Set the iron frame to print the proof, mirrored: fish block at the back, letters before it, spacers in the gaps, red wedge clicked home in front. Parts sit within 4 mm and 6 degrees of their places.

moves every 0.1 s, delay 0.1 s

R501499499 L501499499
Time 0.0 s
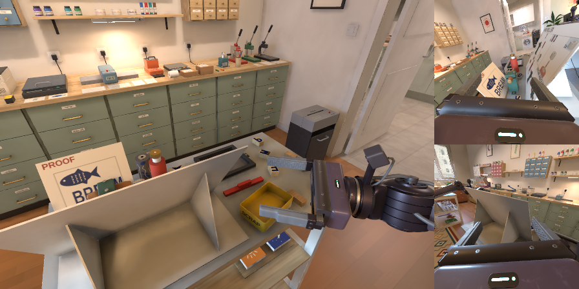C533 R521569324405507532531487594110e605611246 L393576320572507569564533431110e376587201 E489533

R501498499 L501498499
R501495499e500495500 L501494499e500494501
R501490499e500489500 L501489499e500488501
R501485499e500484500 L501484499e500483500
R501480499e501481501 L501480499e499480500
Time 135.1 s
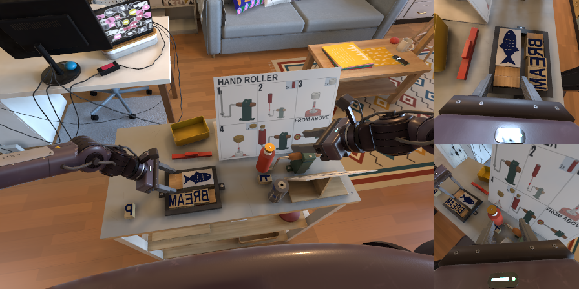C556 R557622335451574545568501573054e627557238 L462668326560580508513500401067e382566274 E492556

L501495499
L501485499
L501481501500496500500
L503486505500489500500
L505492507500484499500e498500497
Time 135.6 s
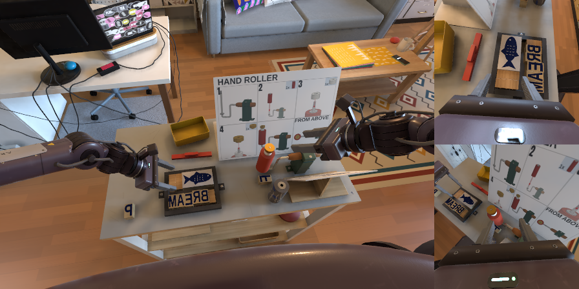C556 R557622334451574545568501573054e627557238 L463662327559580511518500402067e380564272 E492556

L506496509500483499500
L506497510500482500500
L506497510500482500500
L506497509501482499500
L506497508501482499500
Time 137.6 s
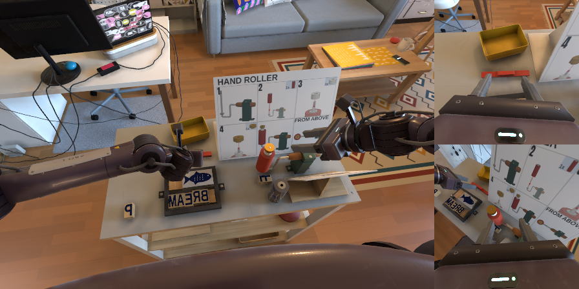C556 R557622334451574545568501573054e627557238 L476657348501578562600500498067e398583282 E492556

L500510508500493500500
L499510505501497500500
hold
L499500499
hold
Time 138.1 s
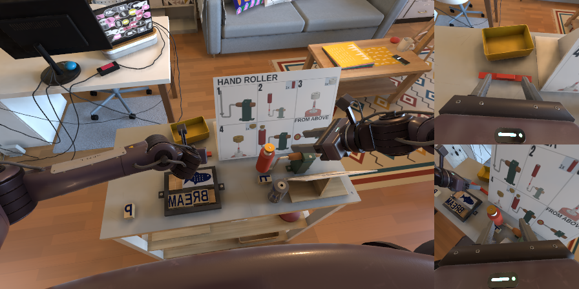C556 R556622334451574545568501573054e627557238 L476661351495578563600500508067e403588283 E492556

hold
hold
L498505502500500500495
L498511505
L498513506
L498513505
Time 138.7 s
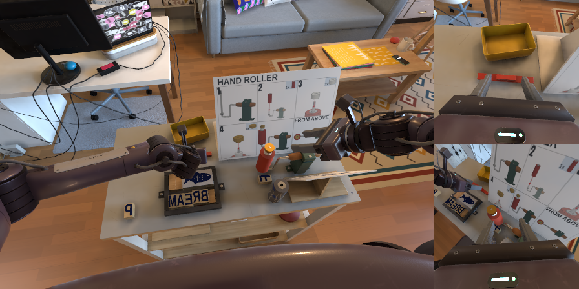C556 R556622334451574545568501573054e627557238 L476664352495578563600500508067e404587284 E492556

L499511504
L499507502500500500500
L499504500
hold
hold
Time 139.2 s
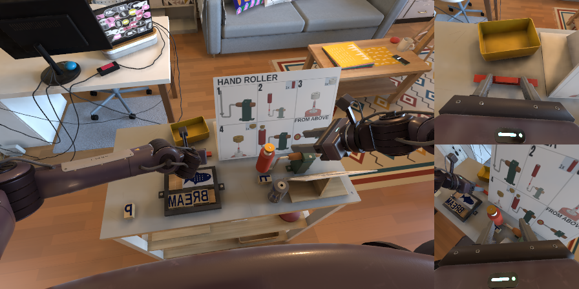C556 R556622334451574545568501573054e627557238 L476669354495578563600500508062e406588285 E492556

hold
L499499499500500500460
L499499499500500500460
L499499499500500500460
L499499499500500500460
L500499499500500500490
L500499499500500500490
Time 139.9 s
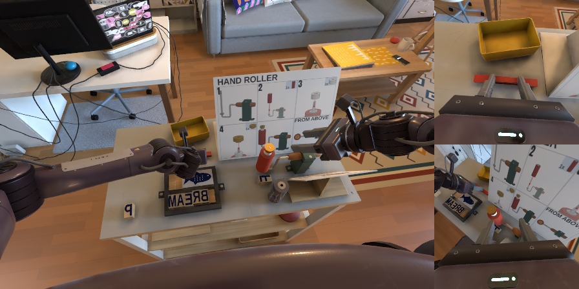C556 R556622334451574545568501573054e627557238 L476669354495578562600500508049e406588285 E492556

L500495496500500500490
L499487492
L500483483
L502482470
L504485459500499500500
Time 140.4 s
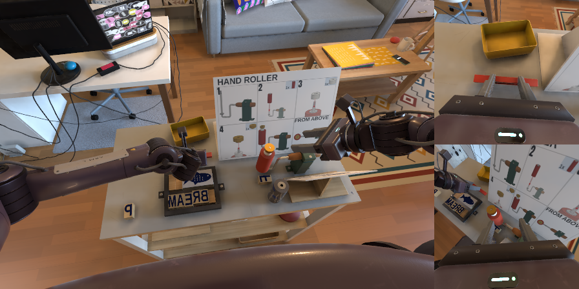C556 R556622334451574545568501573054e627557238 L476664349495578562600500508049e404588283 E492556

L504489454
L504492452500499500500
L504493452500498500500
L504493452
L504493452
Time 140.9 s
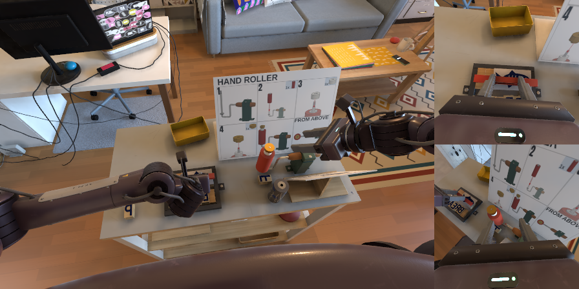C556 R556622334451574545568501573054e627557238 L478658324494578562600500510049e399594275 E492556

L504496454500499500500
L503501459500498500500
L502506470
L501510483
L500509493
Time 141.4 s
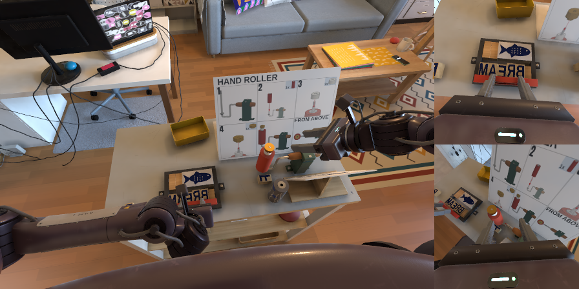C556 R556622335451574546568501573054e627557239 L480659303493578562599500512049e399600269 E492556

L499505498
L499501499
hold
hold
hold
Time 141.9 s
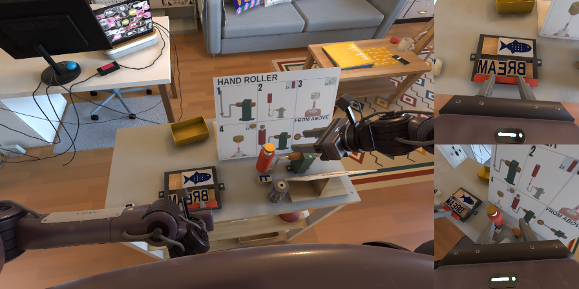C556 R556622335451574545568501573054e627557238 L480661302493578562599500512049e400599271 E492556

hold
L499504499501500500500
L498508499502500501500
L498508500
L498506502
L498503505
